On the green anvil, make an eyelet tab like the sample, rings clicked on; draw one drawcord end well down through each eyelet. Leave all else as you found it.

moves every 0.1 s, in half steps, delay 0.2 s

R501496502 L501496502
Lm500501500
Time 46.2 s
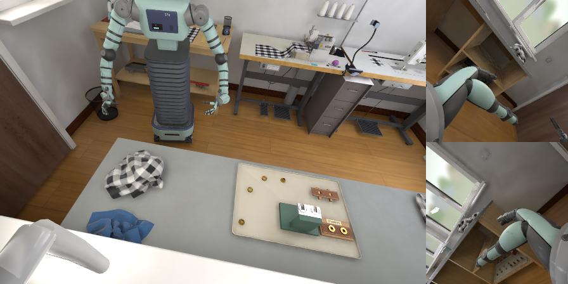C549 R348720495587484453453505412080t513490603i518589604m503590605e331667574 L500723519403495476477484596081t513510603i518411604m503411605e525669597

Li498500500m500516499
L498498501i496500500m500537488
Li496500500m501547468
Li497500500m502535463
Lm501515473
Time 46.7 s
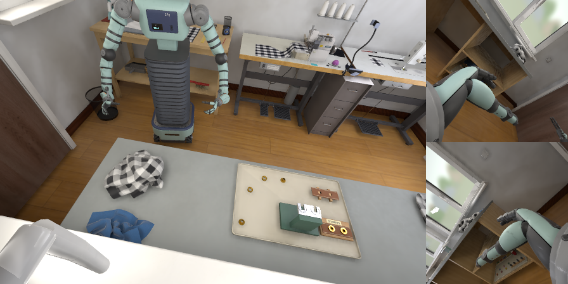C549 R348720495587484453453505412080t513490603i518589604m503590605e331667574 L500723519403495476477484596073t513510603i515411604m503439599e525669597

hold
Lm500501495
Lm500500496
Rm500499500
Ri498500500m500484499
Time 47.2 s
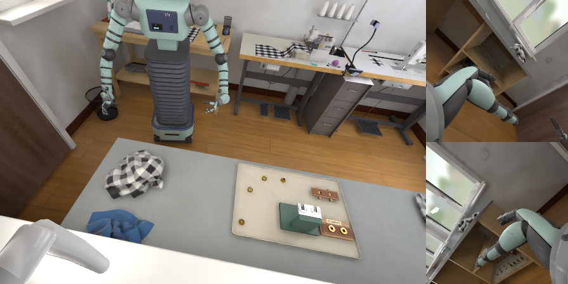C549 R348720495587484453453505412080t513490603i518589604m503590605e331667574 L500723519403495476477484596061t513511603i513411604m505463565e525669597

Ri496500500m500463488
Ri496500500m501453468
Ri497500500m502465463
Rm501485473
hold
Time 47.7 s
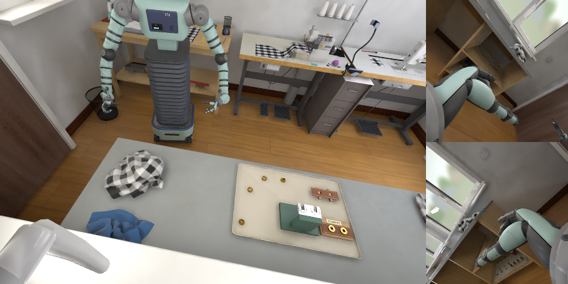C549 R348720495587484453453505412064t513490603i514589604m504544584e331667574 L500723519403495476477484596061t513511603i513411604m505463562e525669597

Rm500499494
hold
R504484500502502506500t500506501i500495501 L497482497500498496500t500494501i500505501
R515462501507504512500t500509500i500490498 L490460491504494488500t500489501i500511501
R526438501511504519500t500512495i500488493 L483436487508490480500t500488501i500512501
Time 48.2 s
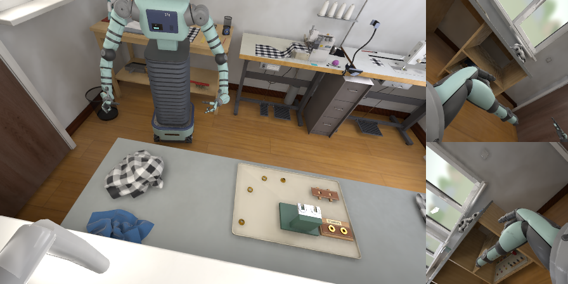C549 R348719495587484453453505412060t513490603i513588604m505536563e331667574 L500723518403495476477484596061t513510603i513412604m505463562e525669597

R534420500516504526500t500513488i500487486 L476416481509488473500t500488500i500513500
R539410501519504529500t500511487i500489489 L474406476510486471500t500488500i500513500
R543408501520504531500t500510491i500490494 L471404474510484469500t500488500i500512500
R549408499517502530500t501510496i501492499 L469402473510484469500t500496500i500504500
R549406499516502531500t500508498i501492498m500500498e617588587 L469402473510486469500t501485498i501514498m500500499
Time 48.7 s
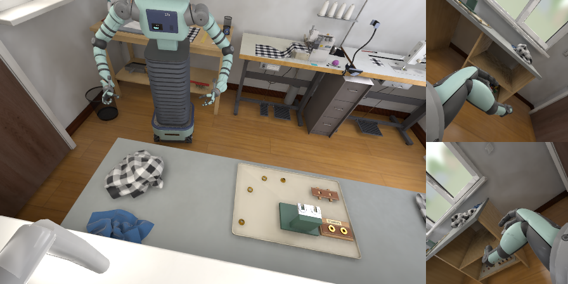C549 R357702494585510448447506415031t513509593i513568592m505536563e312658592 L494704513408519466463483591032t513492605i513432605m505463562e537659611

R541408502516502532500t500502500i500498500m500500499e640586551 L471402474510486471500t500501500i500502500m501500500
R532412501518506532500t500501500i500499500e610556504 L471404474510486471500t500497500i500502500e542430433
R535414498520508531500m500500501 L469404475510486469500t501489498i501511498e526442426
R537414497520508531500t500502500i500497500 L468404476511486466500t503467488i504531487m500500498
R540412498518506532500t501514496i502486495m500500499 L469404475512484468500t499500500i499499500m499500500
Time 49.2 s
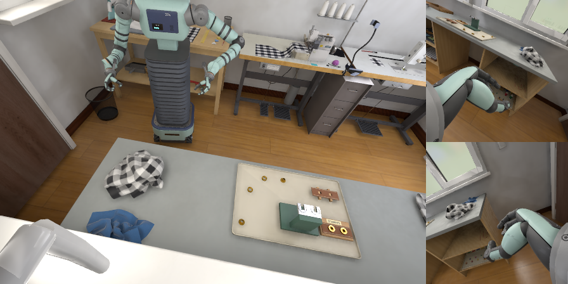C549 R369678494575543450443505418019t513516591i514561591m505536562e337675607 L487679505423548457446487583020t513484604i513440605m506463562e552640600

R542412497518504532500t500501500i500501500m501500500 L469406475512484468500i498486504
R538420499517504530500 L473416478510488471500e476486406
R532432499515504524500m500500501e525484401 L479432482508490476500m500500501e474486418
R522448501511504519500e510480422 L485450488506492483500t500503501
R511466502507502512500e511486449 L490468495503496490500
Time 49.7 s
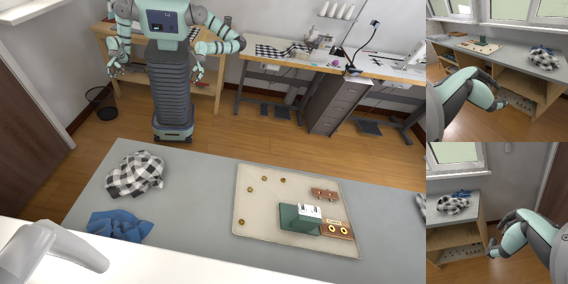C549 R379656493557569455437501422015t514520590i514559591m506536562e350678585 L479656498446571455433497574016t512480604i513441605m505463562e551632576

R508482504505500507500 L493482498502498495500
R505490502 L497490499501498497500
R503494501501500502500 L500494500
R501494502501500502500 L498494501
L496494501499500498500
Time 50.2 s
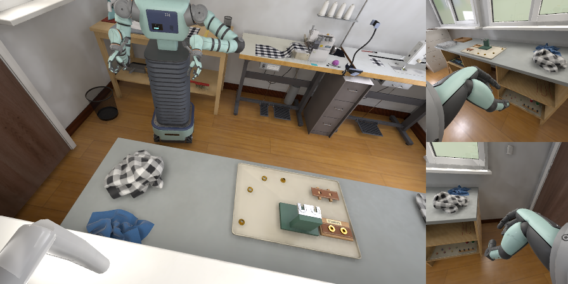C549 R382650493550576458436500423017t513518591i514561591m505536562e354675573 L478650496453576455431500572018t512482605i513440606m505463562e547630566

R499496503e491494493 L498494501
R498496501501500502500e486494492
Re492496495
R501496502 L499496503
hold
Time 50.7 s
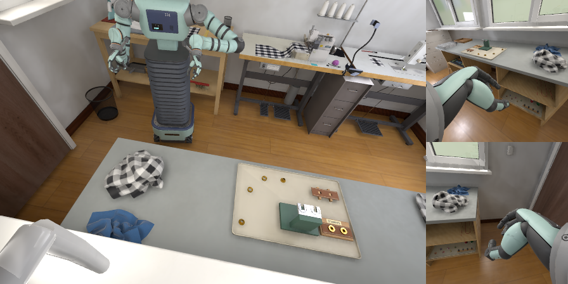C549 R382650492549577458436499423017t513518591i514561591m505536562e353674571 L477650496453576455431500572018t512482605i513440606m505463562e547630566

hold
R499498503
hold
R498496505 L497494503
hold
L499496503
hold
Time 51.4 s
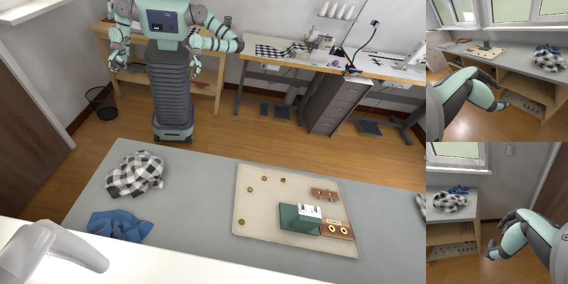C549 R382650493549577458436499423017t513518591i514561591m505536562e353674571 L477649496454576455431500572018t512482605i513440606m505463562e547630566

hold
B501501500
B502504500
B505507499
B508511498
B510516498
B512520498
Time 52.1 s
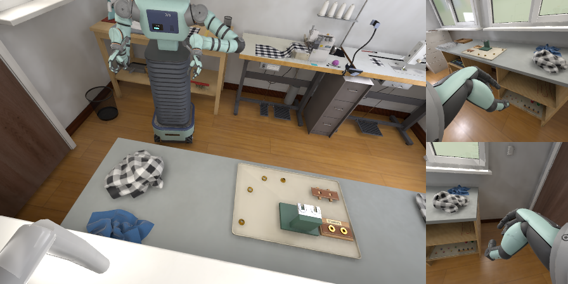C549 R383650492549577458436500423017t513518591i514561591m505536562e354674570 L478649496454576455431501572018t512482605i513440606m505463562e548630564

R503496503500500500500 B515524497
B518527496
B520530496
R502498499 B522534496
B524538495
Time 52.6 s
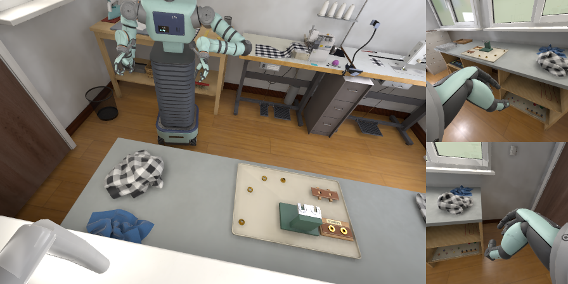C549 R393650486549577458435500424017t513518591i514561591m505536562e366674564 L489649488453576455431500573018t512482605i513440606m505463562e559630556

R503496501 B526540494
B528543494
B530546494
B532549494
B534552494
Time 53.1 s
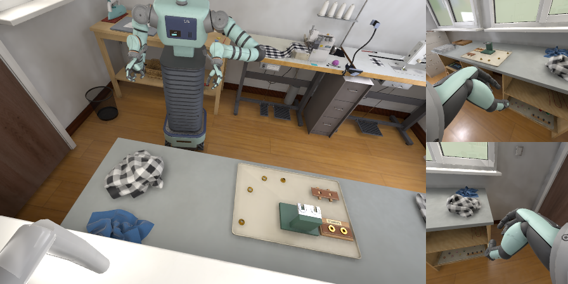C549 R412650473548577457433500425017t513518591i514561591m505536562e386674552 L508649474452576456433500574018t512482605i513440606m505463562e580630540

B535554493
B536555493
B537557493
B538558492
B539559492
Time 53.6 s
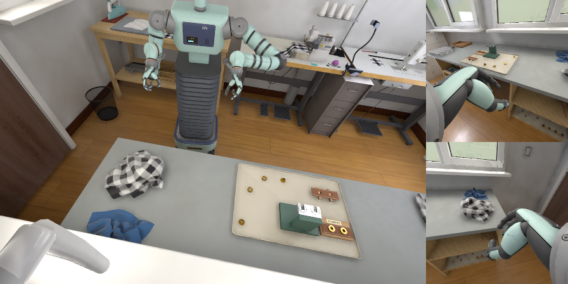C549 R438650455547577456432500427017t513518591i514561591m505536562e414674535 L534649453451576458435500576018t512482605i513440606m505463562e607630518

B540561492
B540562492
B540562492
B540562492
B541562492
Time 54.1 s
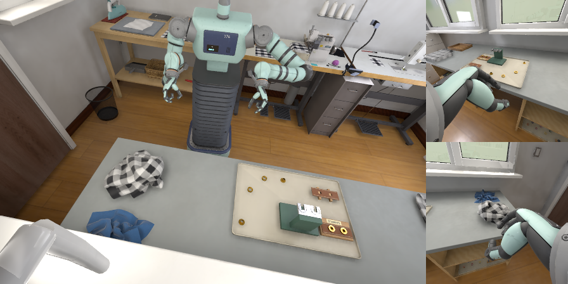C549 R467650434545577455429500429017t513518591i514561591m505536562e445674515 L562649429450576459437500578018t512482605i513440606m505463562e638630492

B541561492
B540560492
B539560492
B538559493
B537558493
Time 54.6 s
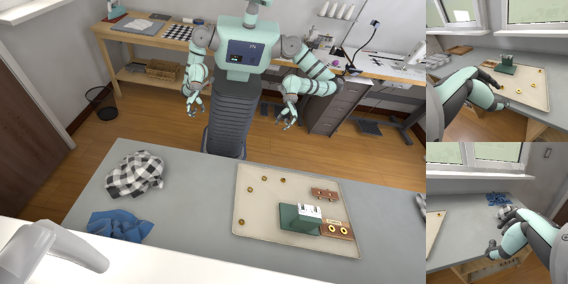C549 R496650411544577453427500431017t513518591i514561591m505536562e476674493 L591649404448576461440500580018t512482605i513440606m505463562e668630464

B536556493
B536555493
B535552493
B533550493
L497496503 B530547494
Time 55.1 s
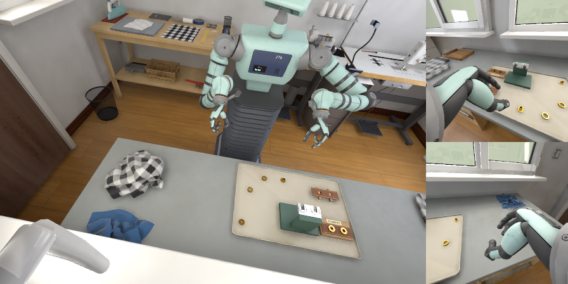C549 R523650390543577452425500433017t513518591i514561591m505536562e505674471 L618649380447576462442500581018t512482605i513440606m505463562e696630438

B529545494
B527542495
B525539495
B523535495
B521532496
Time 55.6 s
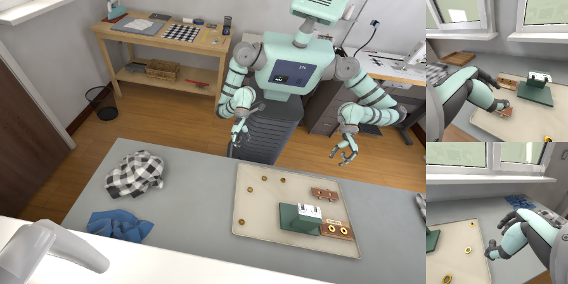C549 R543649372541577451424500435017t513518591i514561591m505536562e528674454 L638649359446576463444500583018t512482605i513440606m505463562e718630416

B519529496
B516525497
B514521497
B511517498
B509514498
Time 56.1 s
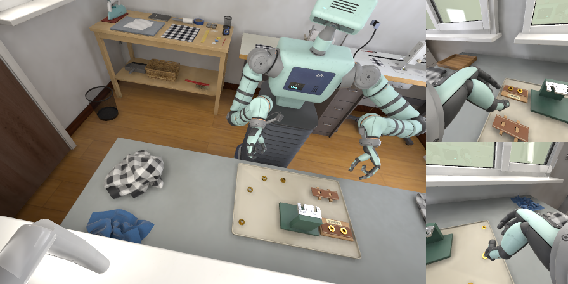C549 R557650359541577450423500436017t513518591i514561591m505536562e543674442 L652649345446576464445500584018t512482605i513440606m505463562e733630400

B506510499
B504506499
hold
hold
R514516510t500499500
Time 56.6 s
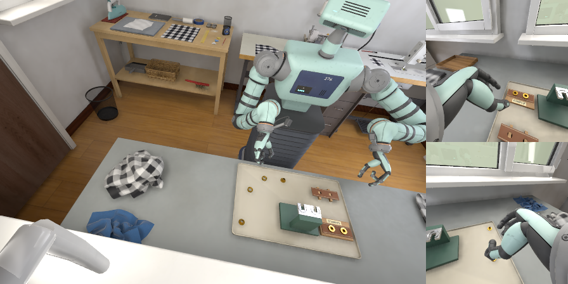C549 R563650354540577450422500437017t513518591i514561591m505536562e549674437 L657649339446576465446500584018t512482605i513440606m505463562e738630394

R533538515501498502500
R552556519503496501500
R561570522503496501500e500512551
R565574525503496501500e497510550
R564574528503496501500e501508544
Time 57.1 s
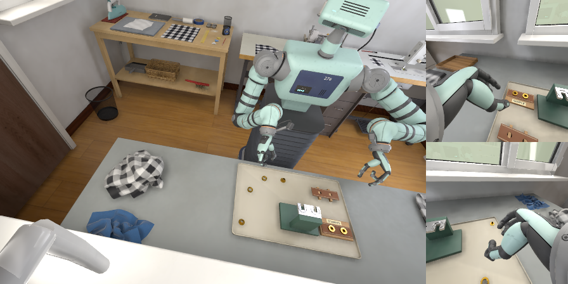C549 R569658357540577451423500436018t513518591i514561591m505536562e550676443 L657649340446576465446500584018t512482605i513440606m505463562e738630394

R565574525503496501500e506506538
R565574525503494501500e508504533
R565572525503494501500e508504527
R560568525503496501500e511504519
R546554519503496501500e511504513
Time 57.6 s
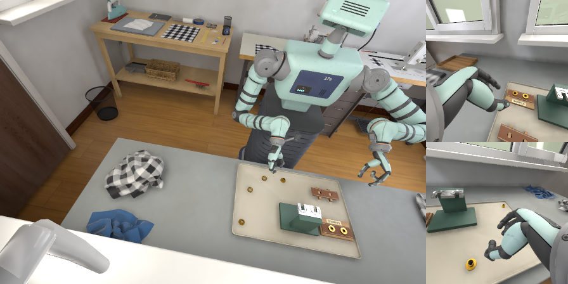C549 R587679363540579454426500433018t513518591i514561591m505536562e551679455 L657649340446576465446500584018t512482605i513440606m505463562e738630394

R531538514e507502508
R519522510e503500503
R508508505
R503502503
R503500503
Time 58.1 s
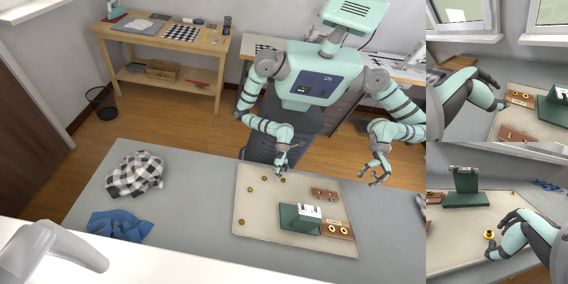C549 R599693367540581457427500431018t513518591i514561591m505536562e554679459 L657649339446576465446500584018t512482605i513440606m505463562e738630394

R501500502
R501500502
hold
hold
hold
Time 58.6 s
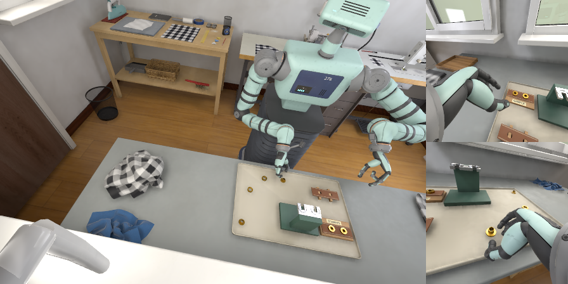C549 R600694368541581457427500431018t513518591i514561591m505536562e554679459 L657649340446576465446500584018t512482605i513440606m505463562e738630394

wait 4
R498496501
hold
hold
R496504484
R495512468
R494516472
R494518485t501503500i500498500
R496514495t501505500i500495500
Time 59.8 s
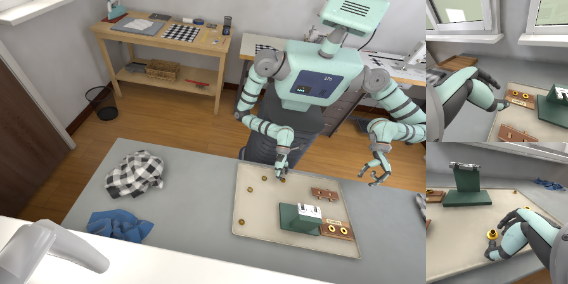C549 R599695364541581457427500431018t513518591i514561591m505536562e554679456 L657649340446576464446500584018t512482605i513440606m505463562e738630394

R498508501
R499504503i500495500
Rt500502500i500495500
Rt500502500i501495500
Rt499499500i500499500
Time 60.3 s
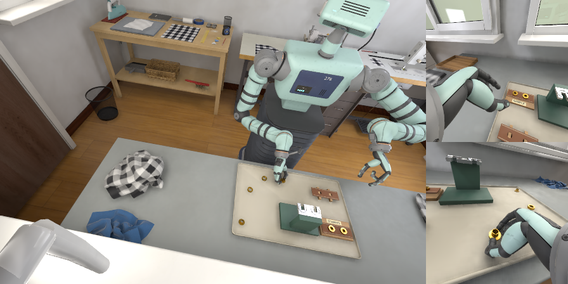C549 R599699362541580457427500431012t515522590i514556591m505536562e553679455 L657649340446576464446500584018t512482605i513440606m505463562e738630394

Rt499502499i500498499m500500499
Ri500498498m500500497
R501494502t500504499i501496499
R500486500m500500497e498500490
R501476497t500504498m500500497
R501464491t500503499
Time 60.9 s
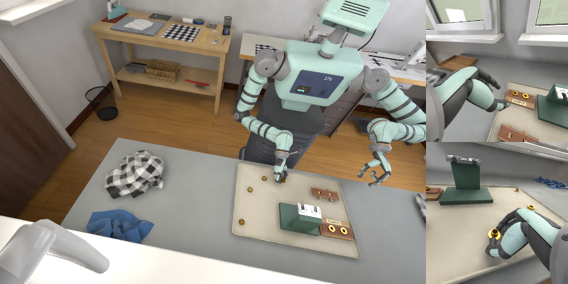C549 R599698362541581457427500431010t515522591i515554592m505536560e553679455 L657649340446576465446500584018t512482605i513440606m505463562e738630394

R505446479500500500500t500502499i500497499m500500498e506494457
R508432465m500501499e499486428
R514424450500502500500e498476407
R516424439e497466393
R519432429500502500500e501458393
